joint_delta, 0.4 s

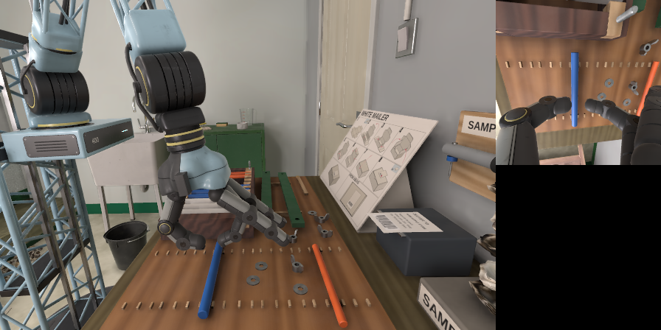R joints 39 38 -5 113 20 24 -55, 538 -419 69, 14 -1 -99, 98 -10 14, 21, tips 0 -23 158, 30 122 159, 0 21 160, -30 124 157. Torso joints 566. Camera 595 -820 322, 3 96 -27, 100 -4 -5

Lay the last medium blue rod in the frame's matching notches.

R513508505489505504469501t500500500i500503497m500500500r500501499
